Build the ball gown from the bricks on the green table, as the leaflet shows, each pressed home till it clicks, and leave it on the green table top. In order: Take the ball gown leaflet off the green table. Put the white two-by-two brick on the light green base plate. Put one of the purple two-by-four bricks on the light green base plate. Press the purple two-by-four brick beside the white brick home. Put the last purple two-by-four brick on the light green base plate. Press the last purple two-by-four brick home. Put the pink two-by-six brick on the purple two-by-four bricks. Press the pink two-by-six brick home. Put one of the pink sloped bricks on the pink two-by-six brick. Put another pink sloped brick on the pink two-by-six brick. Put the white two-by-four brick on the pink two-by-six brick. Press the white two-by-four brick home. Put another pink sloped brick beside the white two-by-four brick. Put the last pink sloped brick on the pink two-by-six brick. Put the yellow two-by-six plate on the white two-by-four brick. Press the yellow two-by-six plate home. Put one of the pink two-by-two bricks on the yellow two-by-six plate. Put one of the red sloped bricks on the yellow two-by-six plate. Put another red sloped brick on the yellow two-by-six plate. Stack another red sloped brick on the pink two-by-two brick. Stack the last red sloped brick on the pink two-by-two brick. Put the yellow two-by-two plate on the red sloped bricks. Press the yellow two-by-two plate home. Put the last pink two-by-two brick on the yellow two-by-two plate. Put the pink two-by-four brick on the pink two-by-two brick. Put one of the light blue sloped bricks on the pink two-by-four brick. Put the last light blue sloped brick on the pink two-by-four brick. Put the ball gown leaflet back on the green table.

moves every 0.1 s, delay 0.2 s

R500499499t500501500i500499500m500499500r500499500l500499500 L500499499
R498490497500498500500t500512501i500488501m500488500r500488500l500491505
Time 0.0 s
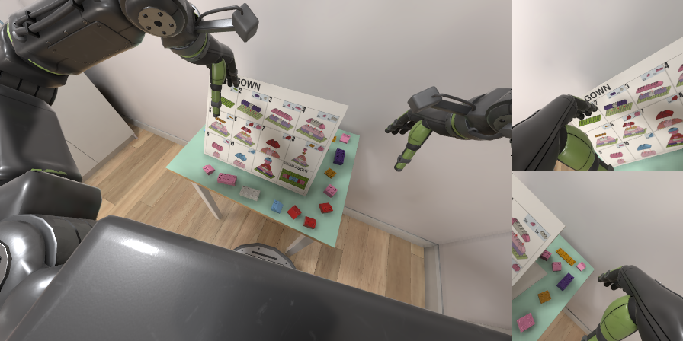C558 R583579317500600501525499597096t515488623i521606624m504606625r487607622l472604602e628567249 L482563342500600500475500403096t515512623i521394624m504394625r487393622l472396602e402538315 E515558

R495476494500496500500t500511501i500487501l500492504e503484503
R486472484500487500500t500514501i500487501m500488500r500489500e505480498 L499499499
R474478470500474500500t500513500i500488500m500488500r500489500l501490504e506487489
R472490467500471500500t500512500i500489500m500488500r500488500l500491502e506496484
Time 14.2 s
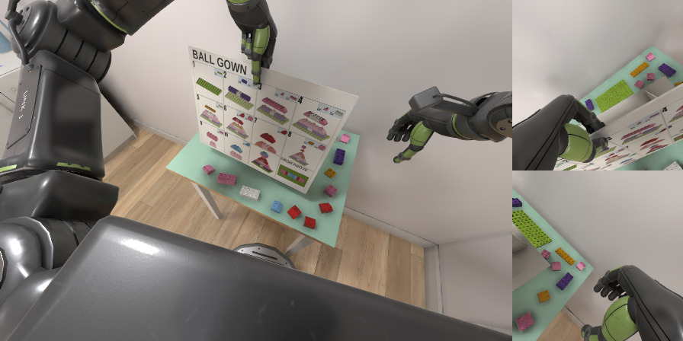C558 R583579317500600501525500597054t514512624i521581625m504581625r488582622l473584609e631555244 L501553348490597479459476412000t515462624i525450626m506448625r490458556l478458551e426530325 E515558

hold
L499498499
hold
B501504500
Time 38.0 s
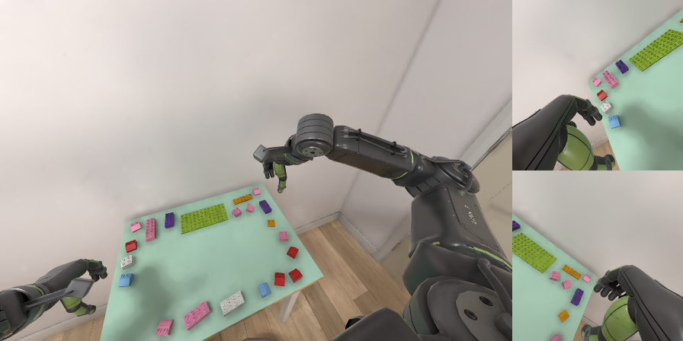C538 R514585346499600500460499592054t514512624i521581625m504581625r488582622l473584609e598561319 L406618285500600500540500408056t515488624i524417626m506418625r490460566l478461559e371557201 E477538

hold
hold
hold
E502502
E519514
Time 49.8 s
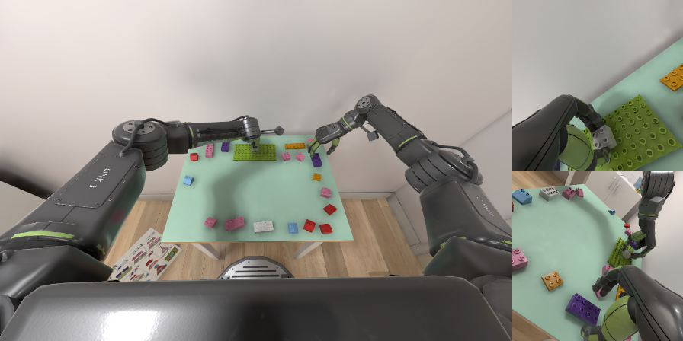C555 R565634367500600500400500492054t515512624i524581625m506581625r490540566l478539560e597576300 L497643381501600501503501400026t515477624i523436625m506436624r490457556l478459551e439567313 E499555

L498500498t501474492i499513496
hold
hold
hold
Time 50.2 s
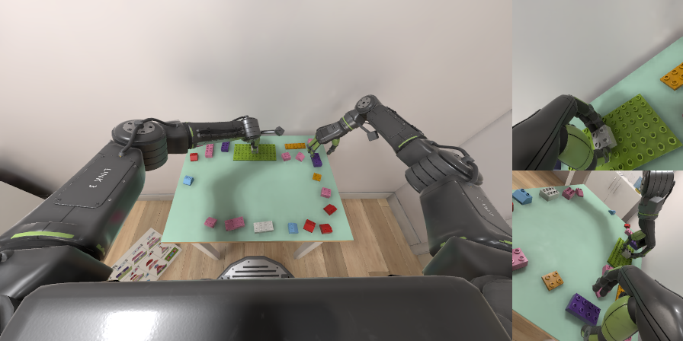C555 R565634367500600500400500492054t515512624i524581625m506581625r490540566l478539560e597576300 L497643381500600501503501400026t515477624i523436625m506435624r490457556l478459551e439567313 E499555

L499498497501502500500
hold
L498499499
hold
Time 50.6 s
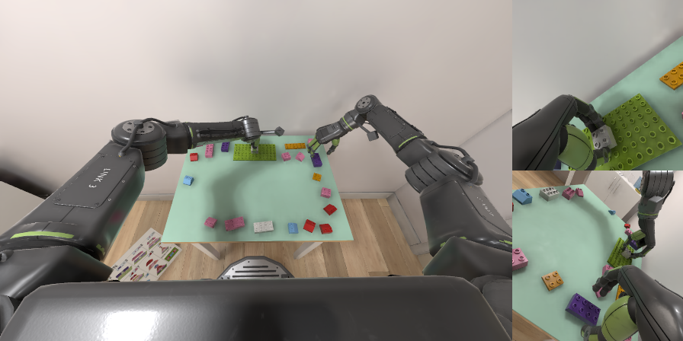C555 R565634367500600500400500492054t515512624i524581625m506581625r490540566l478539560e597576300 L497642381500600501502501400026t514477624i524436625m506435624r490457556l478459551e438567313 E499555

L498500499
L498499498
L499499497
L500499497
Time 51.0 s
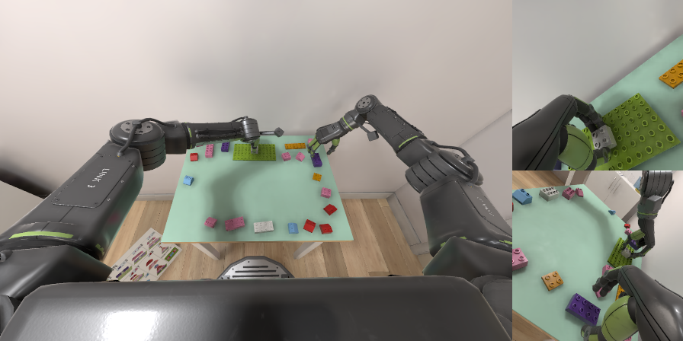C555 R565634367500600500400500492054t515512624i524581625m506581625r490540566l478539560e598576300 L497643381500600501501501400026t514477624i524436625m506435625r490457556l478459551e438567312 E499555

hold
L501500498
L501500499
L501500500
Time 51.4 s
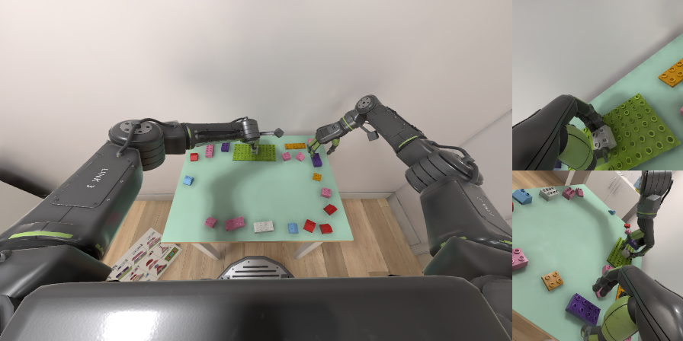C555 R565634367500600500400500492054t515512624i524581625m506581625r490540566l478539560e598576300 L497643380500600501501501400026t514477624i524436625m506435625r490457556l478459551e438567312 E499555

hold
L499500500
L498500500
L498501500
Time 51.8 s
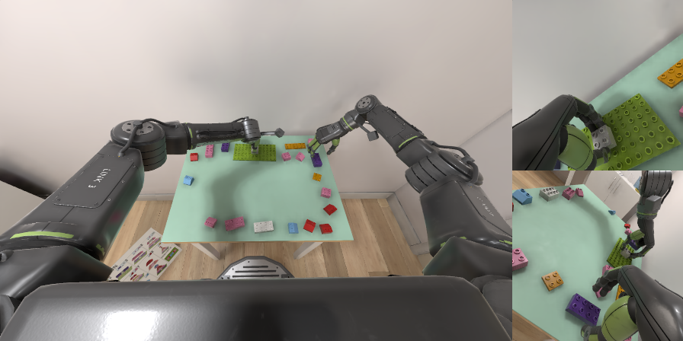C555 R565634367500600500400500492054t515512624i524581625m506581625r490540566l478539560e598576300 L497643381500600501501501400026t514477624i524436625m506435624r490457556l478459551e439568313 E499555

L498502499
L498503499
L498505499
L498506498
L498507498
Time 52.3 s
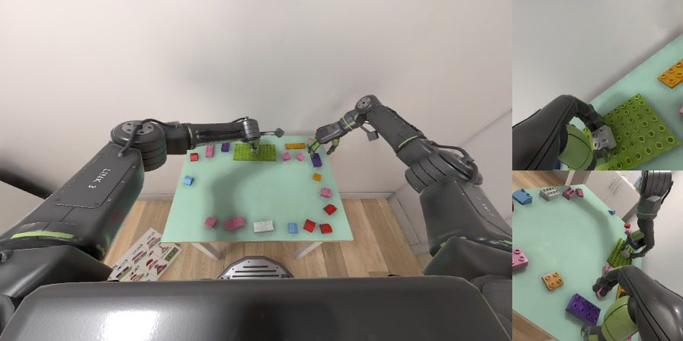C555 R565634367500600500400500492054t515512624i524581625m506581625r490540566l478539560e597576300 L497643381500600502501502400026t514477624i524436625m506435624r490457556l478459551e439568313 E499555

L498508499
L498508499500501500500
L498508498
L498510498
